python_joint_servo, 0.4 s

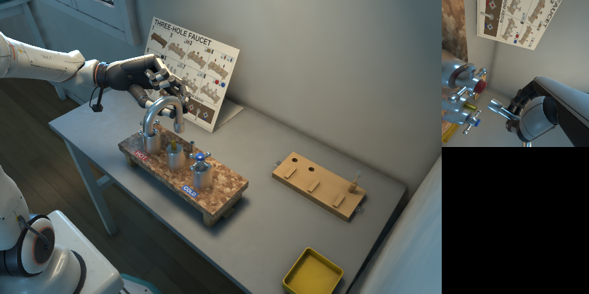R joints -38 4 123 -116 107 12, 509 2 271, -5 -98 -20, 100 -6 5, 16, tips 22 45 177, 34 83 179, 9 83 177, -14 61 79, -31 60 72. Torso joints 392. Base. Camera 86 -519 777, 54 47 -70, 66 -76 -1
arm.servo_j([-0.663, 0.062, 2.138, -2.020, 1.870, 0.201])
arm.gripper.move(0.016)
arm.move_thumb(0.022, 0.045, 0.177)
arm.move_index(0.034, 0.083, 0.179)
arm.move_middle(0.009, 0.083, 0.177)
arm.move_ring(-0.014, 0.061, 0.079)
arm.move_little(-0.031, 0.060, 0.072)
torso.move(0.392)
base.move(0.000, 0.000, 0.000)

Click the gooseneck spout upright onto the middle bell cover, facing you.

arm.servo_j([-0.736, 0.080, 2.211, -2.133, 2.011, 0.129])
arm.gripper.move(0.002)
arm.move_thumb(0.026, 0.082, 0.162)
arm.move_index(0.030, 0.064, 0.170)
arm.move_middle(0.008, 0.068, 0.170)
arm.move_ring(-0.014, 0.062, 0.079)
arm.move_little(-0.031, 0.059, 0.072)
